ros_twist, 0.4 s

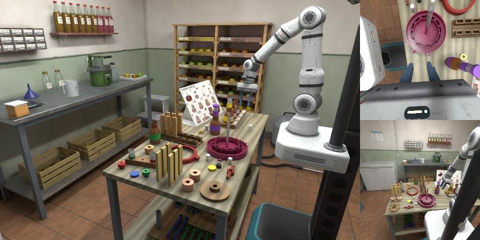R 380 -27 246, 2 28 -96, 100 -4 0, 36. Base. Camera 135 1318 647, 42 -84 -35, -90 -45 0

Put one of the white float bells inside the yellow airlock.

twist: {linear: {x: -0.055, y: 0.216, z: -0.072}, angular: {x: -0.19, y: -0.01, z: 0.68}}
gripper: {position: 0.036}
cmd_vel: {linear: {x: 0.000, y: 0.000}, angular: {z: 0.000}}
